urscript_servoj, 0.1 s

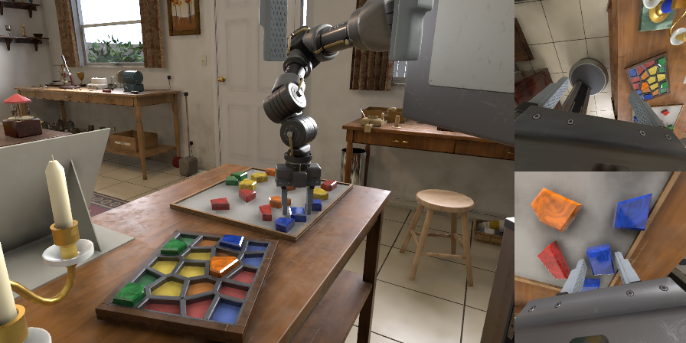R joints 71 76 -118 131 -55 -32 55, 246 -424 34, 0 0 -100, -99 15 0, 52. L joints 147 19 -124 125 -49 37 -137, 401 148 418, 0 0 -100, 49 -87 0, 110. Torso joints 785. Base. Camera 506 419 406, -17 -94 -29, -98 18 0
servoj([1.2414, 1.3220, -2.0574, 2.2922, -0.9584, -0.5640, 0.9550]) # right
rq_move(134) # right
servoj([2.5718, 0.3307, -2.1587, 2.1833, -0.8594, 0.6538, -2.3906]) # left
rq_move(0) # left
set_torso([0.785])
set_base([0.000, 0.000, 0.0000])

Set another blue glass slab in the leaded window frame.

servoj([1.2434, 1.3232, -2.0565, 2.2938, -0.9616, -0.5625, 0.9479]) # right
rq_move(227) # right
set_base([0.000, 0.000, 0.0004])
